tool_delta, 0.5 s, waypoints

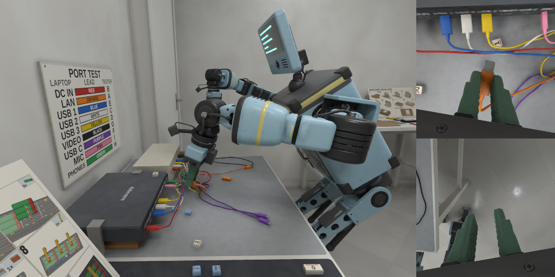R 23 190 1309, -3 100 -1, -33 0 94, 23. L -58 281 617, -31 94 11, 30 -2 95, 14. Base. Camera 398, -1 25 97, 100 3 0

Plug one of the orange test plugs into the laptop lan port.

R500500500 L516407551511501470486 B500500500
